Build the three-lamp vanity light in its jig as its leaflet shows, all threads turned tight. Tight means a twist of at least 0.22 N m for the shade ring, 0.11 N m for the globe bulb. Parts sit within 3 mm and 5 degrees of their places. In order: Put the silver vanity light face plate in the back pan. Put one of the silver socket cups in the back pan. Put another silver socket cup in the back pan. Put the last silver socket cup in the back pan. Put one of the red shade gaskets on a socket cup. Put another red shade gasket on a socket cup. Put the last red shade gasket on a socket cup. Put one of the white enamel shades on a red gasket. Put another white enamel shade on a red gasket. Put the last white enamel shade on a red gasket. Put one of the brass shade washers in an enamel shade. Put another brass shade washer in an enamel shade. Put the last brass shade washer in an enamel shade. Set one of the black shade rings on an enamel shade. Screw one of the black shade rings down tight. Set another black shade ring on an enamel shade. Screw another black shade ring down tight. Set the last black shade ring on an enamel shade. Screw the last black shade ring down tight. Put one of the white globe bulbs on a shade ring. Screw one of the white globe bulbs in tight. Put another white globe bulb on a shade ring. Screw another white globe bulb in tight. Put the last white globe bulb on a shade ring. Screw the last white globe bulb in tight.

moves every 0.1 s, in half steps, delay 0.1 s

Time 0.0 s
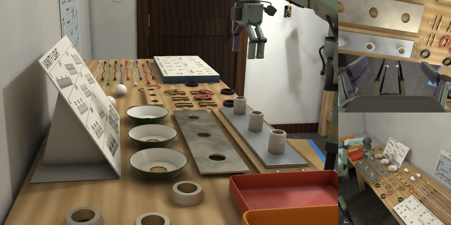C519 R555550530500600500476500597120e604521462

hold
R500496500
R500484500e500484500
R500476500e500474500
R500480500e500478500
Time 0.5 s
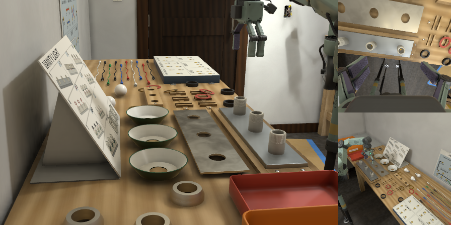C519 R555547530500600500476500597120e604520462

hold
hold
hold
R501498501
hold
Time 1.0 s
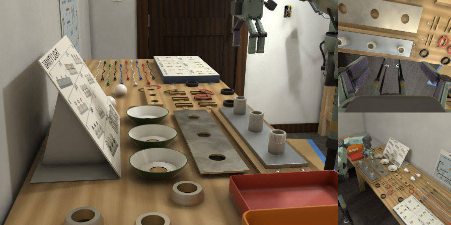C519 R555546530500600500476500597120e604517462

R494506494500494500500
R483522481500476500500
R468540467500458500500
R454558453500440500500
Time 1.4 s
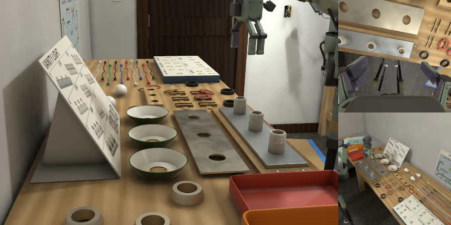C519 R554548529500600500469500595120e605517461

R448566445500430500500
R445570439500426500500e507524484
R445568442500428503500e500530483
R443570443499428501500e497520489
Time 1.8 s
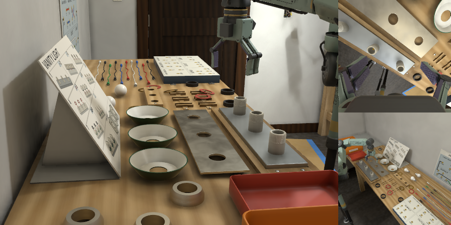C519 R543561518501600500428501569120e608520459

R443568443499426501500e493524490
R448564448499432501500e481542488
R452560452499438501500e486536489
R459552459499446501500e490518496
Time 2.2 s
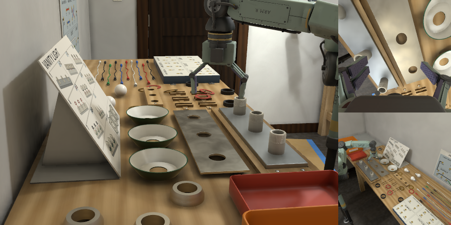C519 R532576506501600500403501524120e606527456

R470544468499458501500e494512497
R478540479500472503500
R487536488500484503500
R494528494
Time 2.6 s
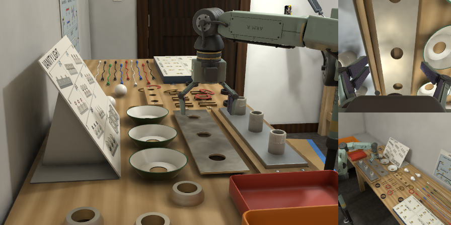C519 R525586499500600500400500492120e604530455

R499518499
R500510500
hold
R500502500
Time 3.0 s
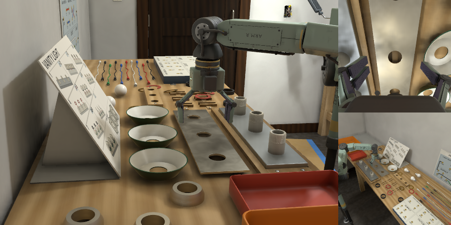C519 R524590498500600500401500489120e604532455

hold
R500500500
hold
R500506500
R499526499500500497500
R497540497
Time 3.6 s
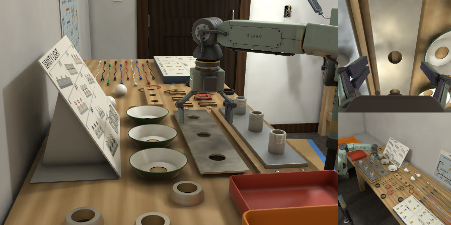C519 R524591498500600500401500489120e604533455

R497542497
R500532500
R500522500
R500514500
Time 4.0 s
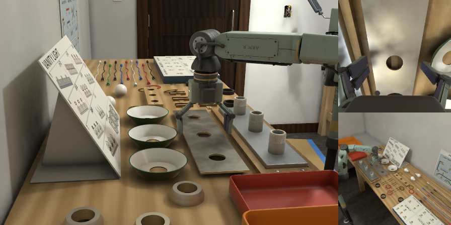C519 R524599498501600500401501489120e602536454

R500508500
hold
hold
R500500500500500500478
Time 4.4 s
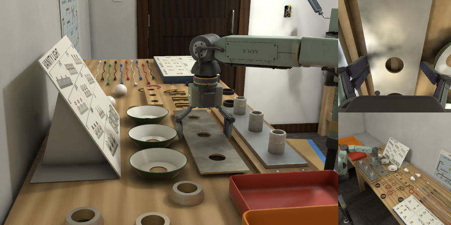C519 R523601498501600500401501489120e602537454

hold
hold
hold
hold
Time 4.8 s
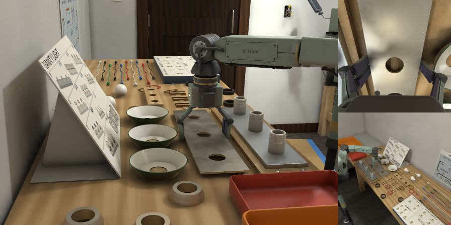C519 R523601498501600500401501489112e602537454

hold
hold
hold
R506472500
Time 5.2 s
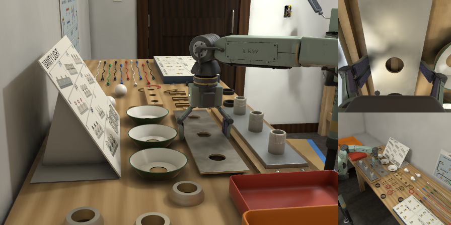C519 R524601498501600500401501489111e602537454

R513442501
R530420504
R548414507
R561418508
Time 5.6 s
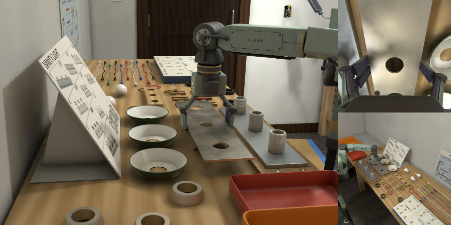C519 R527591498501600500401501489111e605532454

R568428510
R578450511
R587472513
R584492513
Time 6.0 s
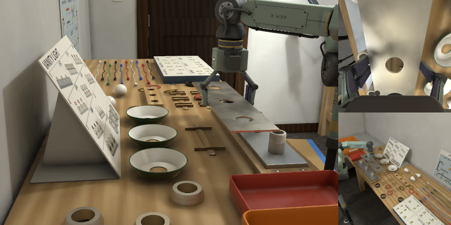C519 R541577500500600500401500489111e618525454

R575506511
R557518504
R541524500
R521522498
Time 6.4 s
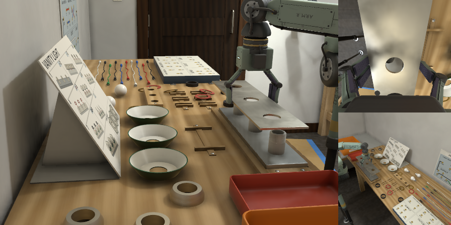C519 R557578502500600500401500489111e631527452

R510518496
R503510497
R500504497
hold
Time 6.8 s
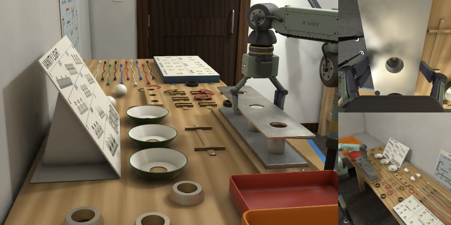C519 R560582501501600500401501489111e634529451

hold
hold
R503508503
R504518504
R503522503
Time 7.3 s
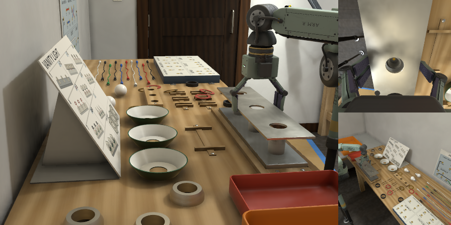C519 R560583501501600500401501489111e634530451

R500522500
R500530500
R500540500
R500542500
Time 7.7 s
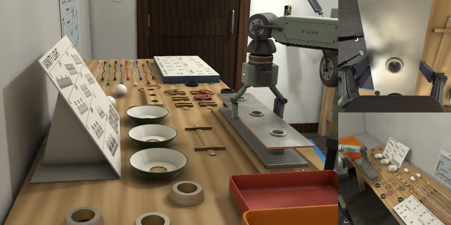C519 R560589502501600500401501489111e633532450

R500536500
R501524501
R501514501
R500504500
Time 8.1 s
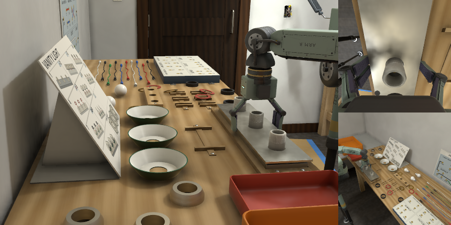C519 R560597502501600500401501489111e633536449

hold
R500498500
hold
R500500500500502500510
hold
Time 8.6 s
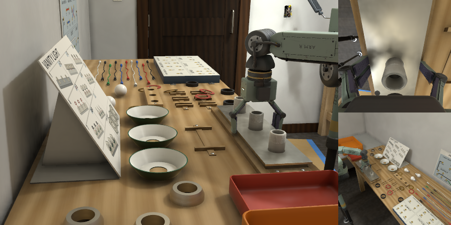C519 R560598502501600500401501489111e633536448

R500498500500500500500
hold
hold
hold
R500470500
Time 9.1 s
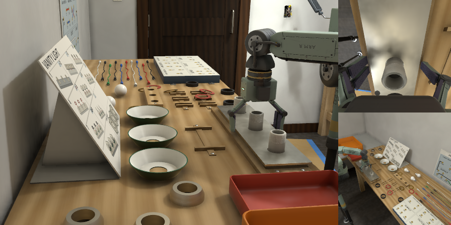C519 R560598502501600500401501490120e633536448

R498436496500500500465
R487410479
R472404457
R453426430e492476509
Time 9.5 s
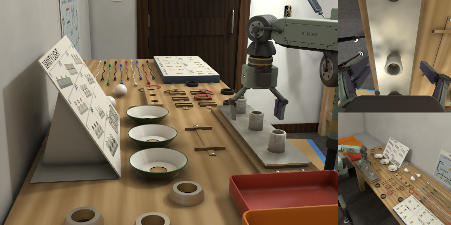C519 R559586500500600500401500490115e634532450

R440450410500502500500
R434482396
R429504391
R429516391
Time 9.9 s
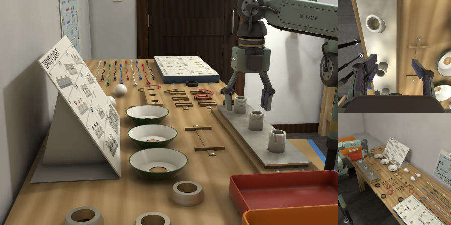C519 R547575482501600501400501491085e630530451

R431518393499502501500
R431518393
R431518393
R431520390
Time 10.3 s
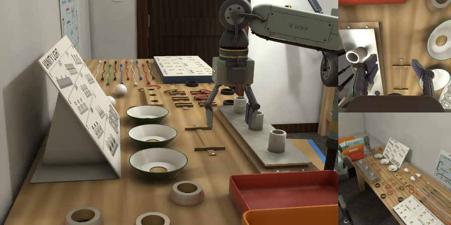C519 R533578460501600501400501492085e620534450

R431520393
R434518398496502502500
R438518403
R445516412
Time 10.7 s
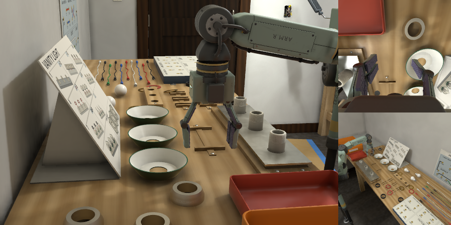C519 R518581438501600501400501492085e605538453

R453516428
R465522447
R476530461
R487530476
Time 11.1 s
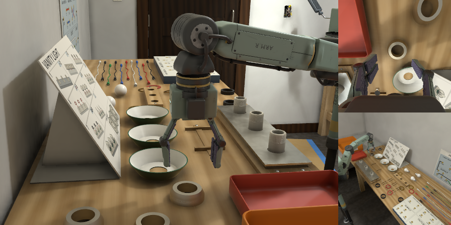C519 R508584423501600501400501493085e589541459

R494524489499502501500
R498514496
hold
R499502499
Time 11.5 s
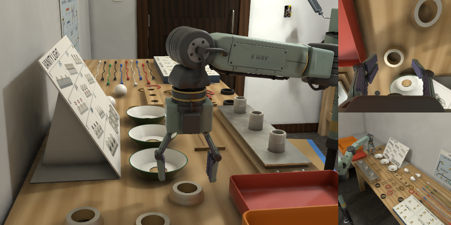C519 R507589420500600501400500494085e586543460

hold
hold
hold
R503520503499498499500
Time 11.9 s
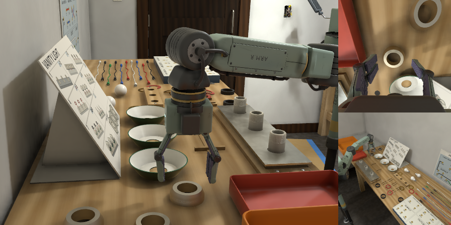C519 R506590419500600500400500494085e586543460

R504538504
R504542501
R500532500499500501500
R500522500
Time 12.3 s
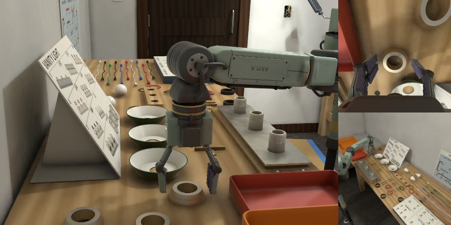C519 R507597420501600499400500493085e588546458

R500516500
hold
hold
R500498500500500500477
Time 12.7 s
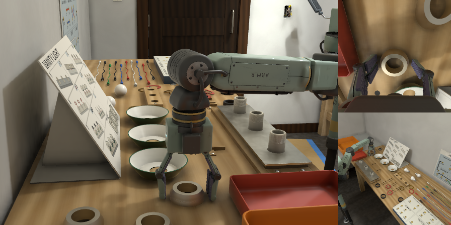C519 R507600420500600499400500493085e589548457

hold
R500500500
hold
hold
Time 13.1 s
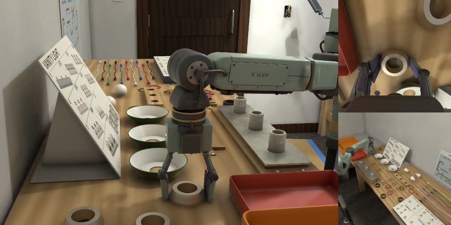C519 R507599420500600499400500493070e589548457

hold
hold
hold
R500500500500500500490
hold
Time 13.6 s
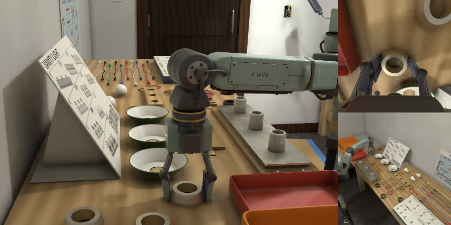C519 R507599420500600499400500493068e589548457

hold
hold
hold
R503470503
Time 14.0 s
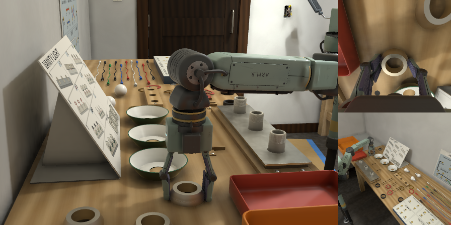C519 R507599420500600499400500493068e589548457

R510440507
R532422525
R556424545
R577438562
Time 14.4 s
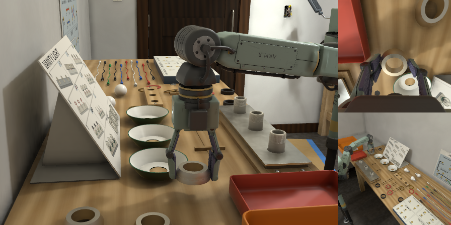C519 R512587424500600498400500493068e593542456

R588456573
R594468575
R595470577
R597474578504500498500
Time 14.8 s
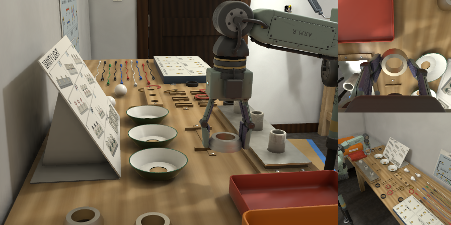C519 R530578439499600498400499493068e616536450

R594480575
R591486573
R584490569
R574496562
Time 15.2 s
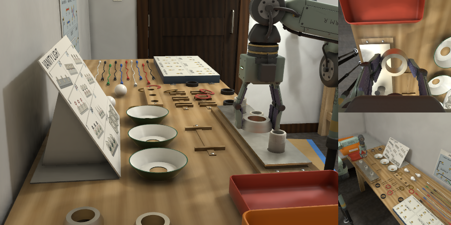C519 R550574454499600498400499493068e636532450

R564500552
R550508537
R537518525
R522520512
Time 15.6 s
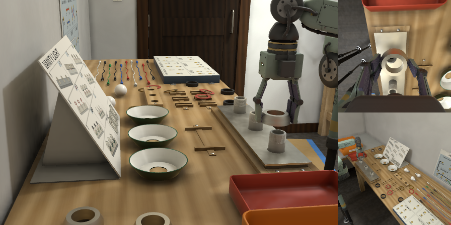C519 R562574464500600499400500493068e649532451

R509518503
R501512499
hold
R500502500
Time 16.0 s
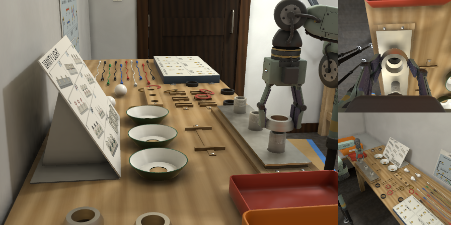C519 R564578465500600499400500493068e651535451

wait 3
R500510500
R501518499
R500522497
R500522497
